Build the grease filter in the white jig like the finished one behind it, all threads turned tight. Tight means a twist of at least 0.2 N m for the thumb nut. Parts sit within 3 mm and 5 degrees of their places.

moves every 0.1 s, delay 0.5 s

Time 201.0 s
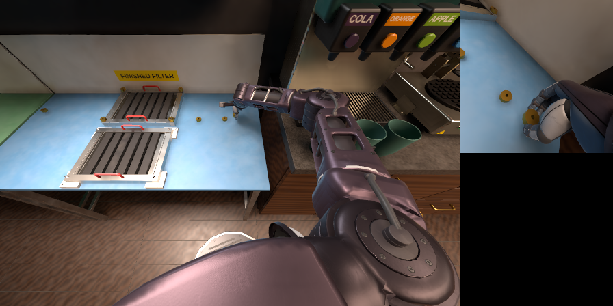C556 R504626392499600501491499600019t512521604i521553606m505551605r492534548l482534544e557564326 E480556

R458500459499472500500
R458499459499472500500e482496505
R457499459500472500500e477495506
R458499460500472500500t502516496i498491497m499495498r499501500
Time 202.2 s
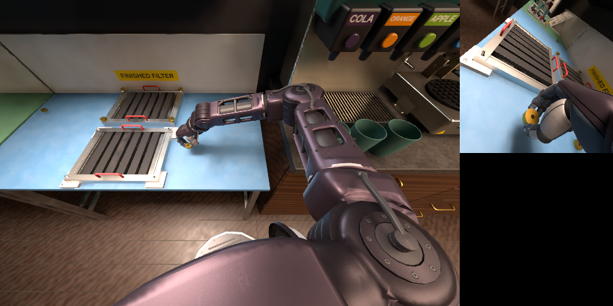C556 R455624344500600501405499530018t513521604i521553606m505551605r491536547l482535543e541562329 E480556

R472506472500482500500t501515496i498490497m500495498
R484505484500489500500t502517495i498489497m500494498
R494502493t502518495
Rt502515496i499490497m500495498
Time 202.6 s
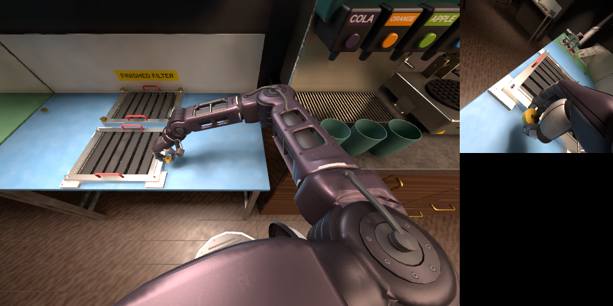C556 R438624328500600500400500491018t513521604i520553606m505551605r491536547l482535543e525563329 E480556

Rt501512497i499491497m500496498
hold
hold
hold
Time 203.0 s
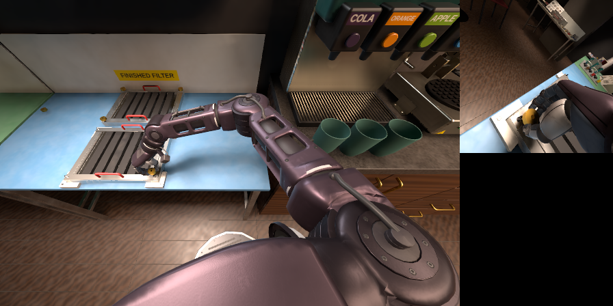C556 R427626317500600500406500466018t513521604i520553606m505551605r491536547l482535543e512567325 E480556

R500500500
hold
hold
hold
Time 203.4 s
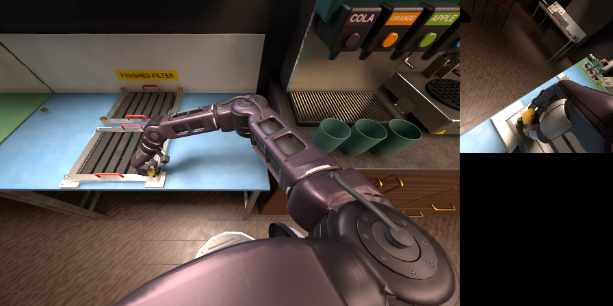C556 R426626317500600500406500465019t513521604i520553606m505551605r491536547l482535543e512567325 E480556

R500502497
R500505495499500500500
R499507495
R499506496499500499500
R500506497
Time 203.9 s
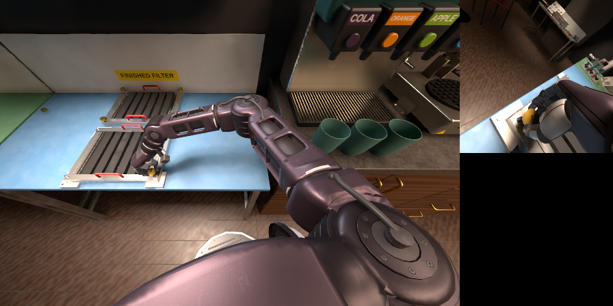C556 R427626317500600500406500465019t512521604i520553606m505551605r491536547l482535543e512567325 E480556

R500506498
R500506499m500497499
R500505499500501500500
R500503499500505500500
